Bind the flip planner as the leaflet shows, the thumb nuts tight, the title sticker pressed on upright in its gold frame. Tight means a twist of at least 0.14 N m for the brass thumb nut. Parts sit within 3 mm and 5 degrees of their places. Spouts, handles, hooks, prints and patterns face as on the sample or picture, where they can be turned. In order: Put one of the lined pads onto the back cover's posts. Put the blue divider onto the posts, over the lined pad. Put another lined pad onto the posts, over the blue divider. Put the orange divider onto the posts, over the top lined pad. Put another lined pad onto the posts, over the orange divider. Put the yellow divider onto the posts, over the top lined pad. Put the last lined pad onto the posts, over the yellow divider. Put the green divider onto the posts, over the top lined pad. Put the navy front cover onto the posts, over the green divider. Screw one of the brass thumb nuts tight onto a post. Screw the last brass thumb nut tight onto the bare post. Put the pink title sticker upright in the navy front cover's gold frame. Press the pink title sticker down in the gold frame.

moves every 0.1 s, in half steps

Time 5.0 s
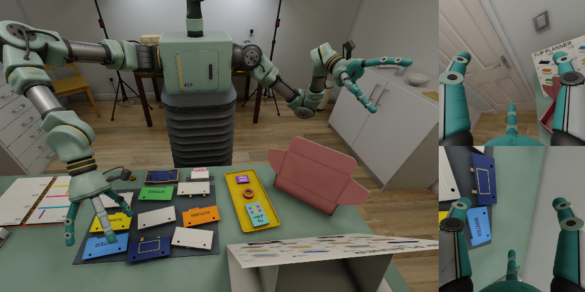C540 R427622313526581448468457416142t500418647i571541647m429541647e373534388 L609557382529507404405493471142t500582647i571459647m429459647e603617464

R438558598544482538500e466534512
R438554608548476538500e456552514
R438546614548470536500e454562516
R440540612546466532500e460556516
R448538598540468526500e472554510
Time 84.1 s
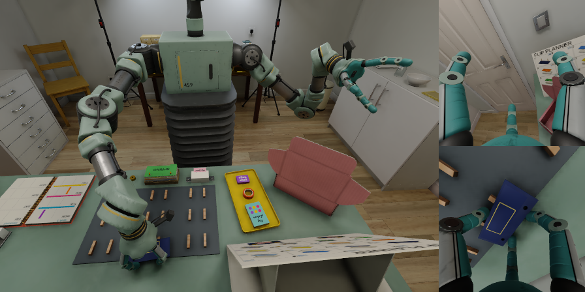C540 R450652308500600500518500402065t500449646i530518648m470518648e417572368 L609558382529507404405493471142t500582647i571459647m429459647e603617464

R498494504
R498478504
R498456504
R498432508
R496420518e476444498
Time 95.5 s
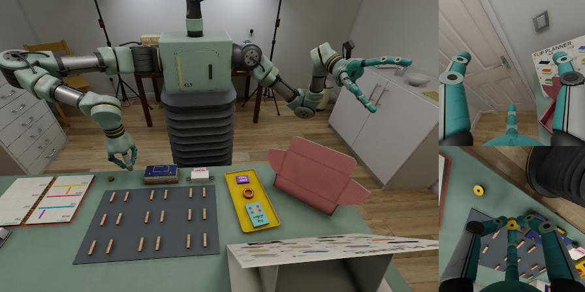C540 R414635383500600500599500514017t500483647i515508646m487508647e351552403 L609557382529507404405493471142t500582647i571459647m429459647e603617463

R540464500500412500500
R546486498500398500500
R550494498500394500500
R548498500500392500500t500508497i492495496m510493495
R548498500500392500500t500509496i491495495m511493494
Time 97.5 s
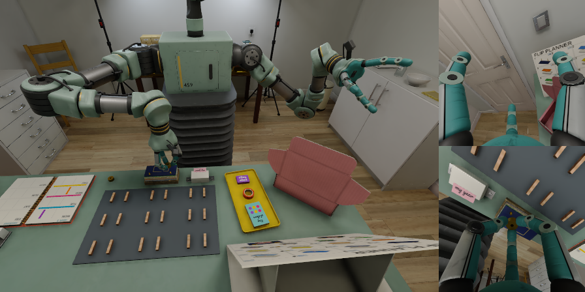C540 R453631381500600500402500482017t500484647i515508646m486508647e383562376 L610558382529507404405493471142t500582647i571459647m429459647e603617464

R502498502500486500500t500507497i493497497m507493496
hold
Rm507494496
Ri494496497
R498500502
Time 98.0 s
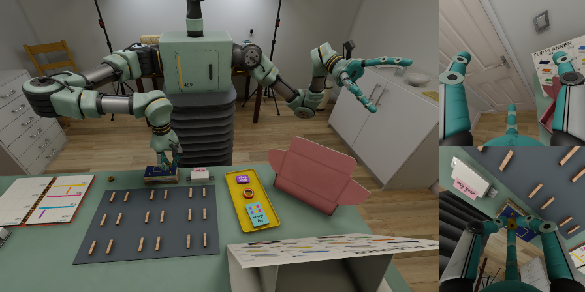C540 R453631381500600500403500476017t500483647i515509646m486508647e384562376 L609557382529507404405493471142t500582647i571459647m429459647e603617464

R498510502
R496524502
R496534502
R496534504
R496526502
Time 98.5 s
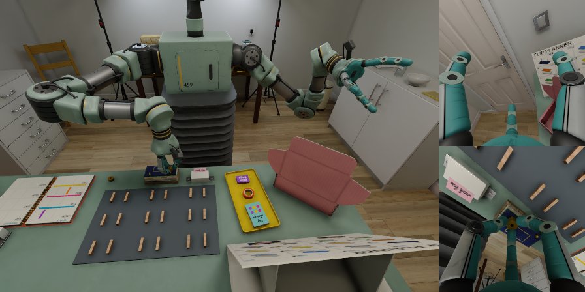C540 R453637381500600500403500476017t500483647i515509646m486508647e384567376 L609558382529507404405493471142t500582647i571459647m429459647e603617464

R498518502
R498512502
R498508504
R498504502
hold
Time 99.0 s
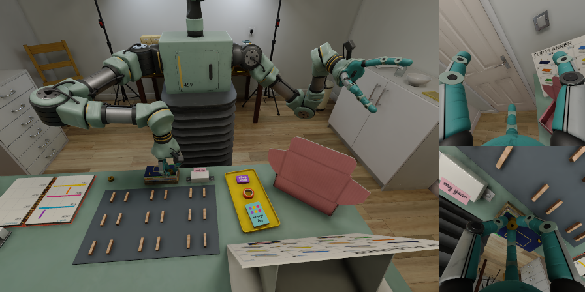C540 R453640381500600500403500476017t500484647i515509646m486508647e384569376 L609557382529507404405493471142t500582647i571459647m429459647e603617464

R498500502
hold
Rm508495496
R498500502500508500500t500509495i491494495m511494494
R498500502500548500500t500511495i489492494m513492493
R498500502500594500500t500512494i488492493m513491492
R498498500500626500500
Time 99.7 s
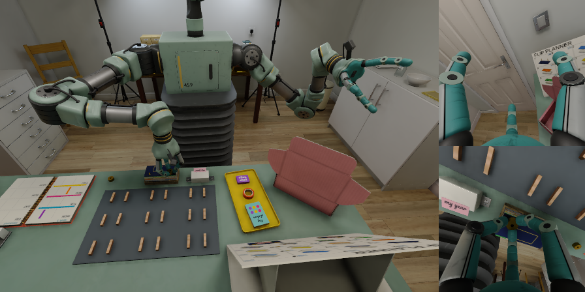C540 R453640381500600500401500512016t500484646i516507646m488508646e384568376 L609557382529507404405493471142t500582647i571459647m429459647e603617464

R498498500500636500500i487494494m512490493
R498498500500638500500
R498498502500640500500
R496498502500640500500
R496498502500638500500
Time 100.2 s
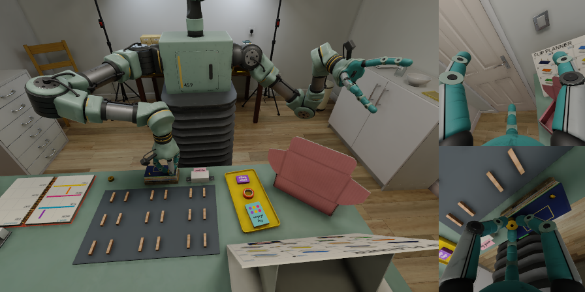C540 R453640381500600500465500594016t500484646i515507646m487508647e386562375 L610558382529507404405493471142t500582647i571459647m429459647e603617464

R496498502500638500500
R498498502500638500500
R498498502500638500500
R498498502500638500500i487495494m512490493e506486498
R498498502500638500500
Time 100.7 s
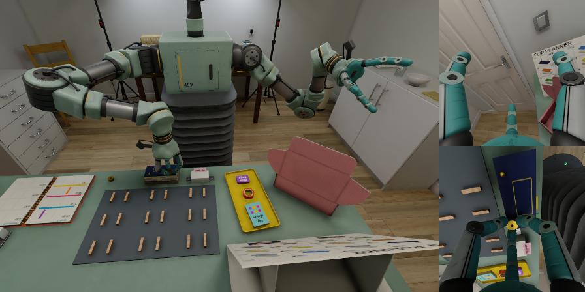C540 R453640381500600500567500575016t500484646i515508646m487508647e388556374 L609558382529507404405493471142t500582647i571459647m429459647e603617464

R498498502500640500500
R498498502500640500500
R498498502500638500500
R498498502500638500500
R498498502500638500500
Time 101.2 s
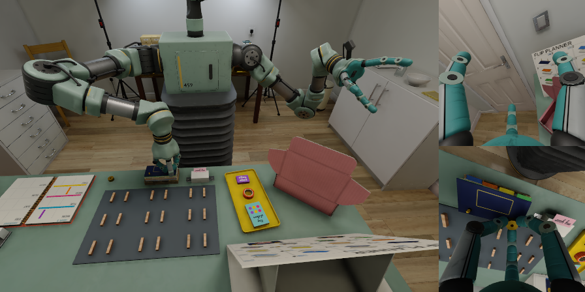C540 R453640381500600500597500475016t500484646i515508646m487508647e390551374 L609557382529507404405493471142t500582647i571459647m429459647e603617464

R500498502500638500500
R500498502500638500500
R500498502500638498500
R498498502500640498500e506484500
R498498500500638500500
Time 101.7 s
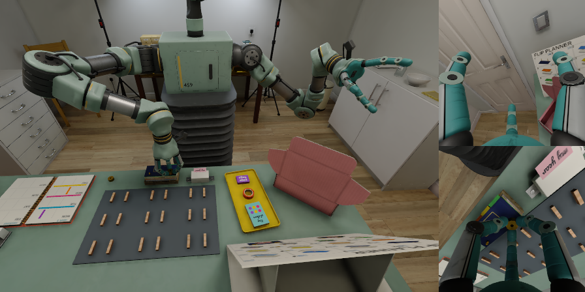C540 R453640381500600500523500403016t500484646i515508646m487508647e393546374 L609557382529507404405493471142t500582647i571459647m429459647e603617464

R498498500500638500500
R498498500500638500500
R498498502500632500500
R498498502500590500500
R498498500500544500500
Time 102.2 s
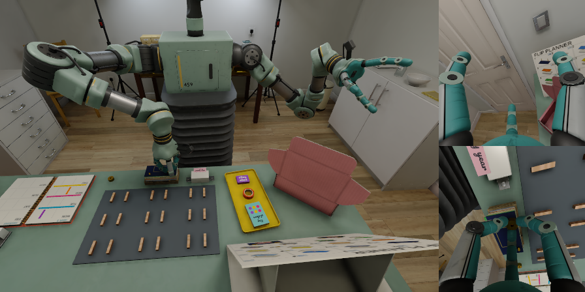C540 R453641381500600500436500423016t500484646i514508646m486508647e396542374 L610558382529507404405493471142t500582647i571459647m429459647e603617464

Rt500510496i490495495m510491494
Rt500508497i492496496m508492495
R498498502
Rt500507497i494497497m507494496
Rt500503499i498499499m503498499
Rt500499500i501500500m500501500
Rt500498500i502501500m498501500
Rt500497500i503502500m497501500
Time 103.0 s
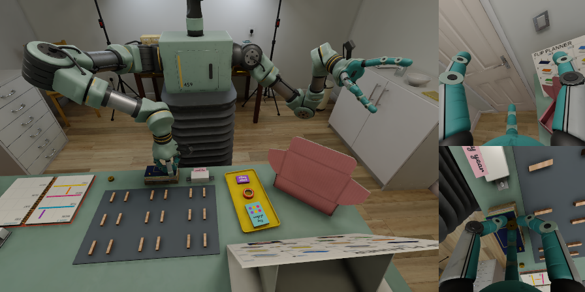C540 R453640381500600500435500424020t500482647i516509646m485509647e396541374 L609557382529507404405493471142t500582647i571459647m429459647e603617464

Rt500496500i503502500m496502500
Rm496503499
Rm497502499
hold
hold
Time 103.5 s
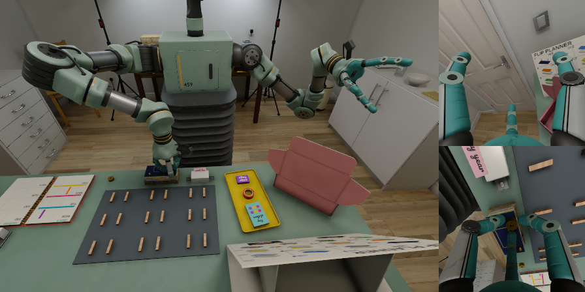C540 R453641381500600500435500424029t500478647i519511646m480511646e396541374 L609557382529507404405493471142t500582647i571459647m429459647e603617464

R498498502500494500500e496510500
R498496502498454500500
R498496502498408500500
R498494502500374498500
R498498502500364500500
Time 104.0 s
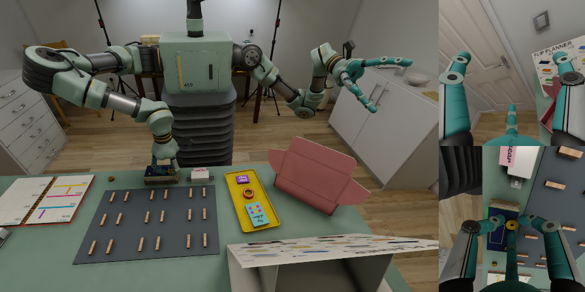C540 R453640381500600500486500401029t500478647i519511646m480511646e394544374 L609557382529507404405493471142t500582647i571459647m429459647e603617464

R498498502500364500500
R498498502500364500500
R498498502500364500500
R498498502500364500500e486528500
R498498502500364500500
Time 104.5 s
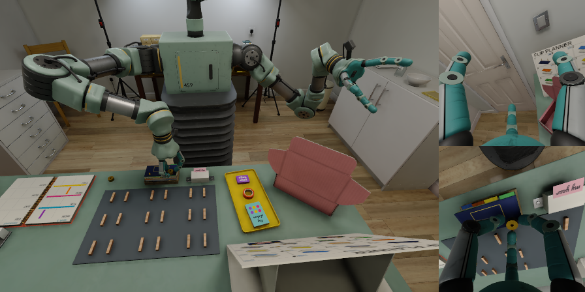C540 R453640381500600500580500440029t500478647i519511646m480511646e391548374 L610558382529507404405493471142t500582647i571459647m429459647e603617464

R498498502500364500500
R498498500500362500500
R498498500500362500500
R498498502500364500500
R498498502500364498500
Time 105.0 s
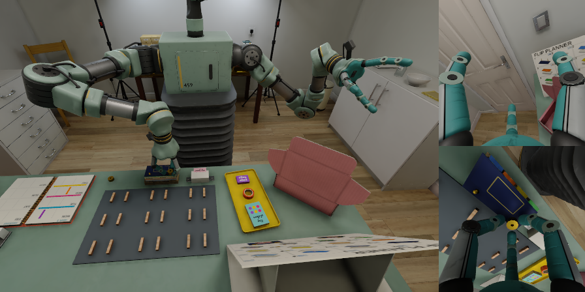C540 R453640381500600500591500542029t500478647i519511646m480511646e389554374 L609557382529507404405493471142t500582647i571459647m429459647e603617464

R498498502500364500500
R498498502498364500500
R498498502498364500500
R498498502500364498500
R498498502500364500500
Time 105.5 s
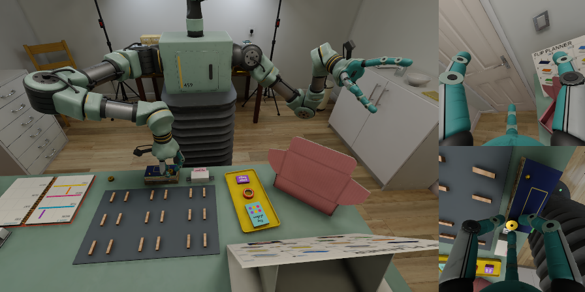C540 R453640381500600500506500600029t500478647i519511646m480511646e387559375 L610557382529507404405493471142t500582647i571459647m429459647e603617464

R498498502500364500500
R500498502500362500500
R498498502500364500500e492536504
R498498502500364500500
R498500502500364498500
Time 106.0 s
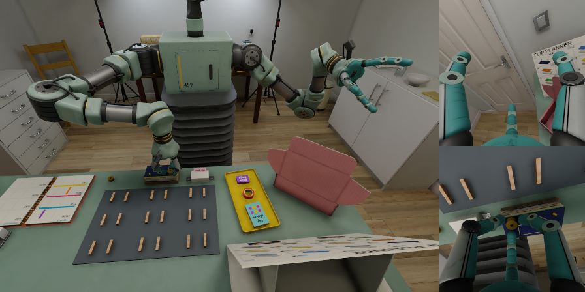C540 R453640381500600500415500553029t500478647i519511646m480511646e385565375 L610557382529507404405493471142t500582647i571459647m429459647e603617464

R498500502500362498500
R498500502498364498500
R498500502498364500500
R498500502498372500500
R498498500500410500500
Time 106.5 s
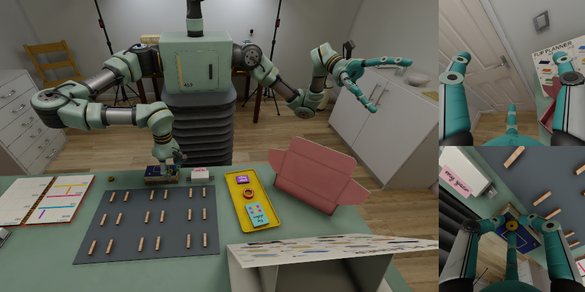C540 R453641381500600500412500453029t500478647i519511646m480511646e384571376 L609557382529507404405493471142t500582647i571459647m429459647e603617464

R498498502
hold
hold
R498498502500500500500t500505499i497498500m503498500
Rt500506499i496498500m504498500
Rt500506500i496498500m504498500
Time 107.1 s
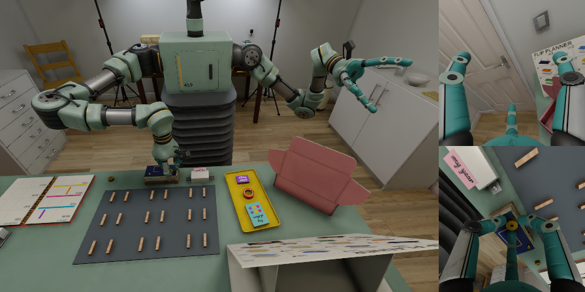C540 R453641381500600500417500444023t500481646i517510646m482510646e384572376 L609557382529507404405493471142t500582647i571459647m429459647e603617464

Rt500505500i496498500m504498500
Rt500499500i496498500m504498500
Ri500500499m504498500
Rt500505498i496498498m503498498
Rt500510496i491495495m508495495
Rt500512495i487493493m511494493
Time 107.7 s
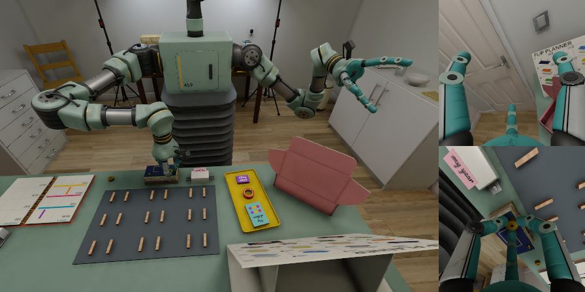C540 R453641381500600500417500444017t500484646i515508646m486508646e384572376 L609557382529507404405493471142t500582647i571459647m429459647e603617464

Rt500509496i490494495m509495495
R498498502500508500500t500508497
R498498502500548500500
R498498502500594500500
R498498500500624500500e506480496
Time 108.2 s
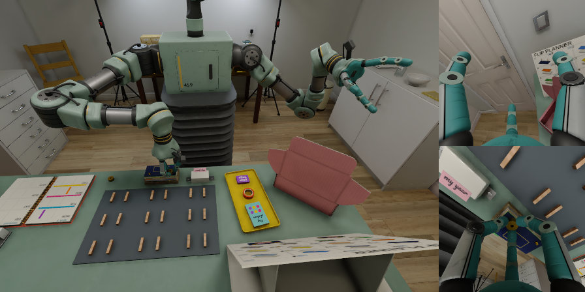C540 R453641381500600500403500477017t500484647i515508646m486508646e384571376 L609557382529507404405493471142t500582647i571459647m429459647e603617464

R498498502500634500500t500509496i489494495m510494495
R498498502500636500500t500510495i487493494m511494494
R498496502500636500500t500512495i486493493m513493494
R498498502500636500500m513493493
R498498502500636500500i486492492
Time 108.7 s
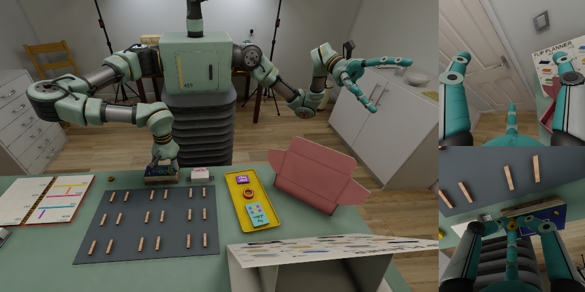C540 R453641381500600500433500574016t500485647i514509646m486509646e385565375 L609557382529507404405493471142t500582647i571459647m429459647e604617464

R498498502500638500500e506482496
R498498502500638500500
R498498502500638500500
R498498502500636500500
R498498502500636500500
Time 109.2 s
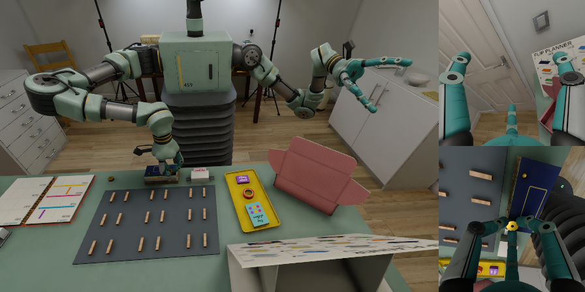C540 R453641381500600500534500594016t500485647i514509646m486509646e386560375 L609558382529507404405493471142t500582647i571459647m429459647e603617464

R500498502500636500500
R500498502500636500500
R500498502500636500500
R500498502500636498500
R500498500500636498500
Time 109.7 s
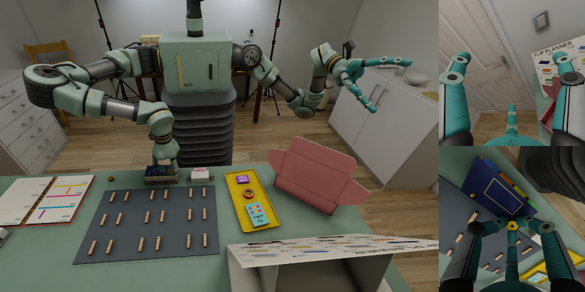C540 R453641381500600500599500515016t500485647i514509646m486509646e389554374 L609557382529507404405493471142t500582647i571459647m429459647e603617464

R500498500500638498500
R500498500500638500500e508484498
R500498500500636500500
R500498500500636500500
R498498500500636500500t500512494i486493492m513494494
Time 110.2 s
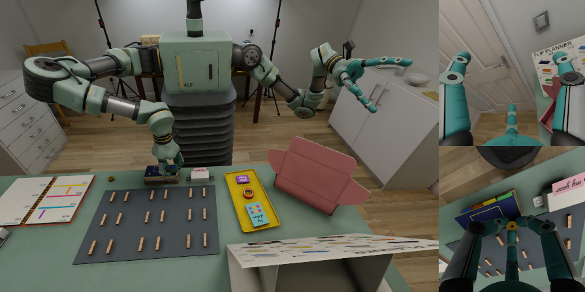C540 R453641381500600500560500420016t500485647i514509646m486509646e391550374 L609557382529507404405493471142t500582647i571459647m429459647e603617464

R498496500500638500500
R498498500500636500500
R498498500498636500500
R498498500498636500500e508486500
R498498502500630498500
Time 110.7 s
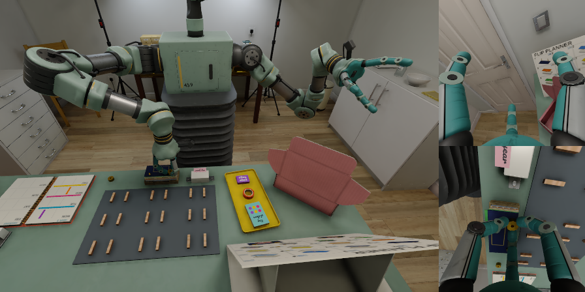C540 R453641381500600500459500409016t500485646i514509646m486509646e394544374 L610558382529507405405493471142t500582647i571459647m429459647e603617464

R498498502500590498500
hold
hold
hold
R498498500500500500500t500508496i489494494m510495495
Rt500503499i496498499m504498499
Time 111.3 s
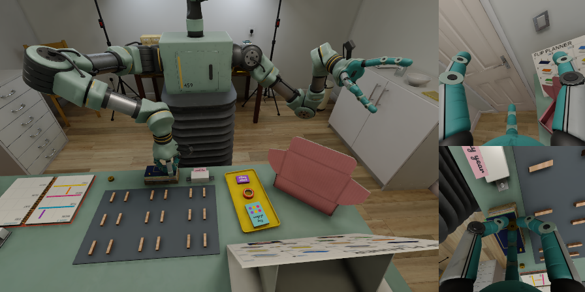C540 R453641381500600500434500425017t500485647i514509646m486509646e394544374 L610557382529507404405493471142t500582647i571459647m429459647e604617463

Rt500499500i501500500m499500500
Rt500498500i502501500m498501500
Rt500497500i503502500m498502500
Rt500497500i504502500m497503500
R498498502t500495500m497502500
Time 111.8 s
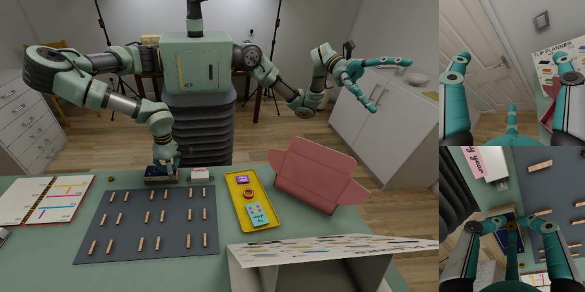C540 R453641381500600500434500425025t500480647i517511647m482511647e394544374 L609558382529507404405493471142t500582647i571459647m429459647e603617463

hold
Ri501500500m499500500
hold
R498498502500492500500
R498496502500452500500
R498496502500408500500
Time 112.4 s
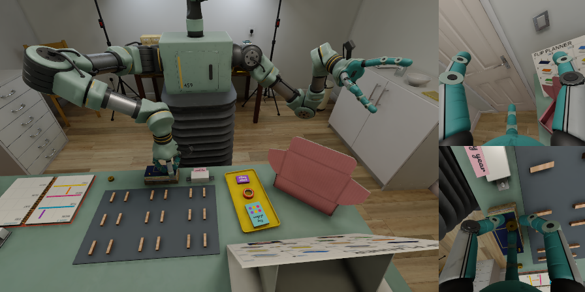C540 R453641381500600500441500419029t500477647i519512647m481512647e394544374 L609558382529507404405493471142t500582647i571459647m429459647e603617464

R498496502498376500500
R498496502500366500500
R498498502500364500500
R498498502500364500500
R498498502500364500500
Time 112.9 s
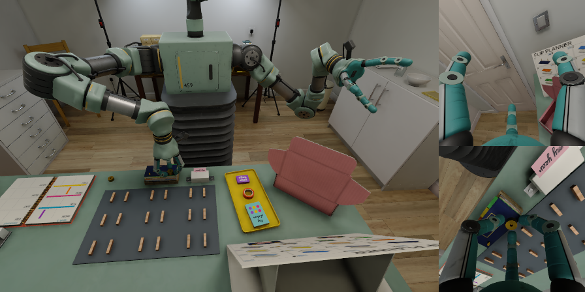C540 R453640381500600500538500407029t500477647i519512647m481512647e392548374 L609557382529507404405493471142t500582647i571459647m429459647e603617464

R498498502500362500500
R498498502500362500500
R498498502500364500500e486530500
R498498502500364500500
R498498502500364500500
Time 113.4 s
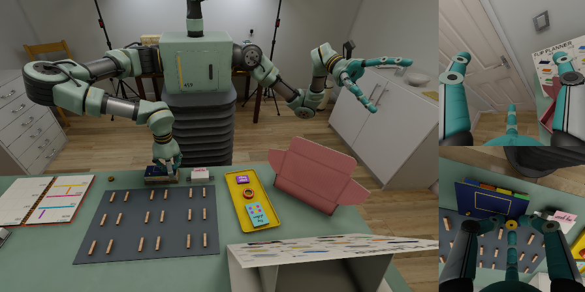C540 R453640381500600500599500490029t500477647i519512647m481512647e389553374 L610557382529507404405493471142t500582647i571459647m429459647e603617464

R498498502500364498500
R498498502500364498500
R498498502500364500500
R498498502498364500500
R498498502498364500500
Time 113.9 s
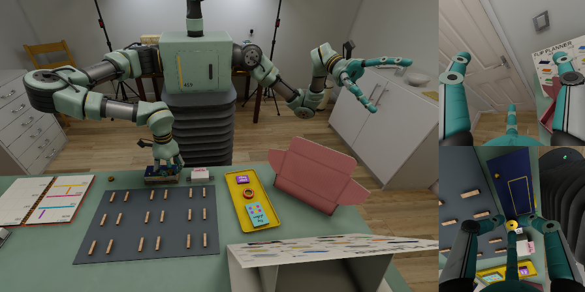C540 R453640381500600500557500583029t500477647i519512647m481512647e387558374 L609557382529507404405493471142t500582647i571459647m429459647e603617464

R498498502500362500500
R498498502500362500500
R498498502500364500500
R498498502500364500500
R498498502500364500500
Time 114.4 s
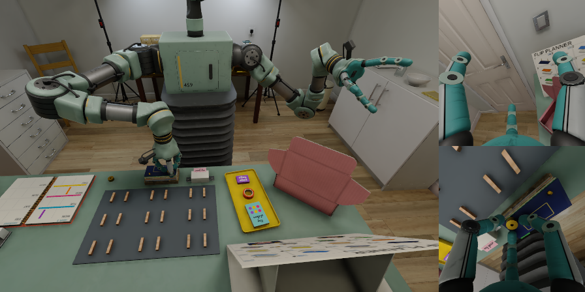C540 R453640381500600500454500589029t500477647i519512647m481512647e386563375 L609557382529507404405493471142t500582647i571459647m429459647e603617464

R498498502500364498500e492536506
R498498502500364498500
R498500502500364498500
R498502502498364500500
R498500500498364500500
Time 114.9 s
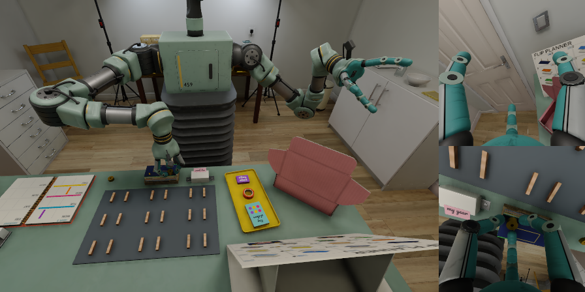C540 R453641381500600500400500502029t500477647i519512647m481512647e384570376 L609557382529507404405493471142t500582647i571459647m429459647e603617464

R498498500498370500500
R498498502500410500500
hold
hold
hold
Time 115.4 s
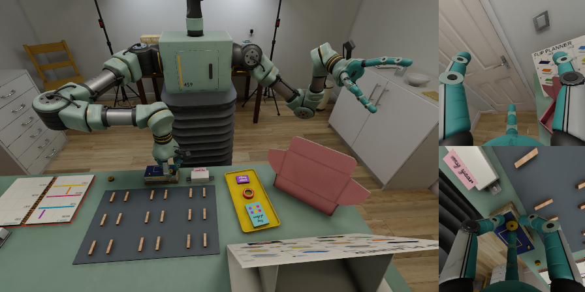C540 R453641381500600500417500444029t500477647i519512647m481512647e384573377 L609557382529507404405493471142t500582647i571459647m429459647e603617464

R498498502500500500500t500505500i497497500m504497500
Rt500506500i496497500
Rt500506500i496497500m505497500
Rt500506500i495497500m505497500
Rt500501500i499500500m503498500
Rt500505497i495497497m506497497
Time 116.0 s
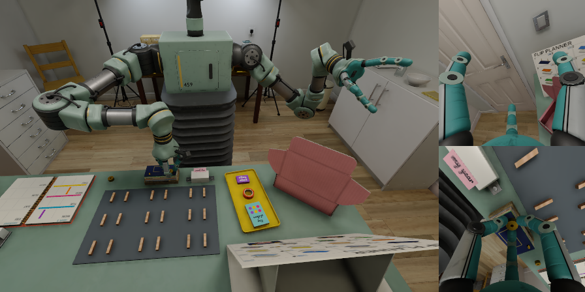C540 R453641381500600500417500444019t500483648i515509647m485509648e384573377 L609557382529507404405493471142t500582647i571459647m429459647e603617464

Rt500509495i489494494m511494493
Rt500512494i486491492m515492491
R498498500500508500500m514492492
R498498502500548500500i487492493m513492493
R498496502500592500500i487493493
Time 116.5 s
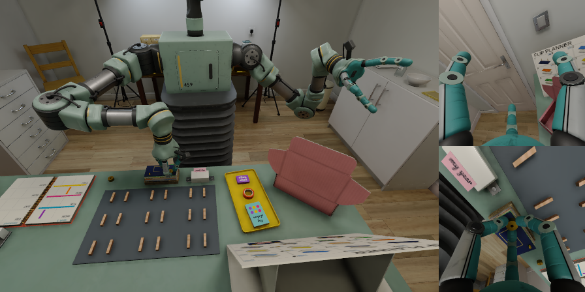C540 R453641381500600500412500452016t500484646i515507646m486509646e384573376 L609557382529507404405493471142t500582647i571459647m429459647e603617464

R498496502500624500500
R498498500500634500500
R500498500500638500500
R500496502498638500500
R498496502498636500500
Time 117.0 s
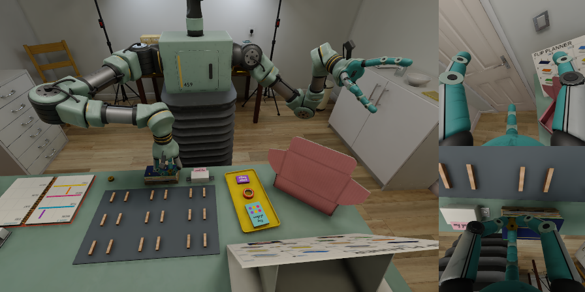C540 R453641381500600500413500550016t500484646i515508646m487509646e385567375 L609557382529507404405493471142t500582647i571459647m429459647e603617464

R498498502500636500500
R498498502500636498500
R498498502500636500500
R498496502500636500500i486494493m512491493e506486498
R498496502500636500500
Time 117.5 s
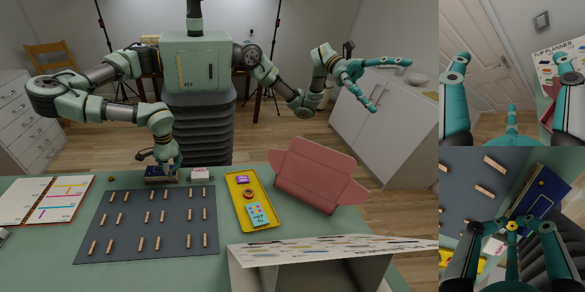C540 R453641381500600500502500600016t500484646i515508646m487509646e386561375 L609557382529507404405493471142t500582647i571459647m429459647e603617464

R498498502500638500500
R498496502500636500500
R498498502500636500500
R498496502500636500500
R498498502500638500500
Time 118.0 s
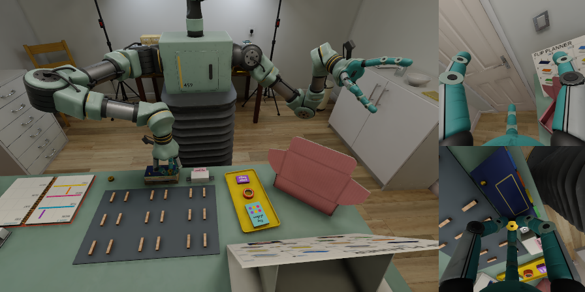C540 R453641381500600500589500546016t500484646i514508646m486508646e388556374 L609557382529507404405493471142t500582647i571459647m429459647e603617464

R498496502500638498500
R498498502500636498500
R498498502500636500500
R500498502500636500500
R500496502500638500500m512490493
